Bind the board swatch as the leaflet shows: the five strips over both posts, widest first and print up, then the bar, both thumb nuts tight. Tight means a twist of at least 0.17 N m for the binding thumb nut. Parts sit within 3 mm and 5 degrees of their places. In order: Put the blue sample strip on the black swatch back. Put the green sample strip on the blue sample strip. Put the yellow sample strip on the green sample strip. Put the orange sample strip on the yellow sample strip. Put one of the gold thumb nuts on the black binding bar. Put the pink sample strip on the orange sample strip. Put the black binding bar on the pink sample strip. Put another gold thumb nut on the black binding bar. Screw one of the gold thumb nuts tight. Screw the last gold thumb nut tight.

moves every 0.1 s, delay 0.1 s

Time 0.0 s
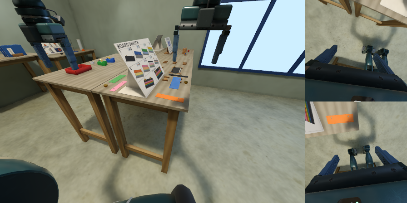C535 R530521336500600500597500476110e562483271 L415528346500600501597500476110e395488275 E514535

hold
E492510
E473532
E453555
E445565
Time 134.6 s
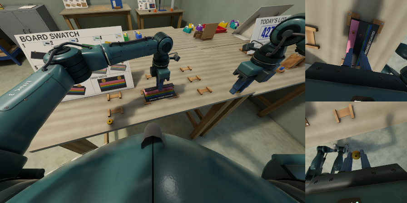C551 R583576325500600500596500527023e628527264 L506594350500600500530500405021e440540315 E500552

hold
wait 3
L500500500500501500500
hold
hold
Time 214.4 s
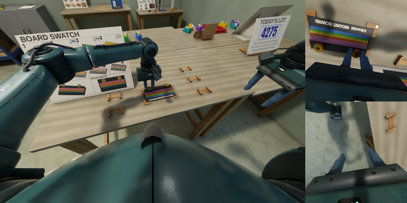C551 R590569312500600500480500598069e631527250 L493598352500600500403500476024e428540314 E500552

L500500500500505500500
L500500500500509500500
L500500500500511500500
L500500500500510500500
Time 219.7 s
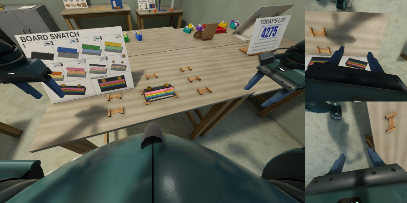C551 R590569312500600500481500598069e631526250 L405569312500600501400500491070e365533252 E500552

hold
hold
hold
hold
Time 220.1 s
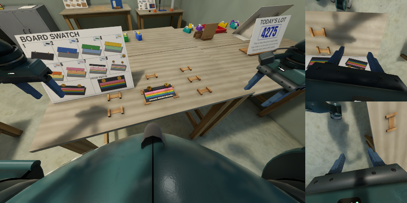C551 R590569312500600500481500598069e631526250 L405569312500600500400500491070e365533252 E500552

hold
hold
hold
hold
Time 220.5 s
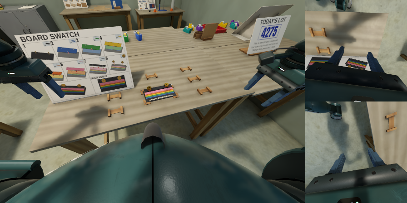C551 R590569312500600500481500598069e631526250 L405569312500600500400500491070e365533252 E500552

done
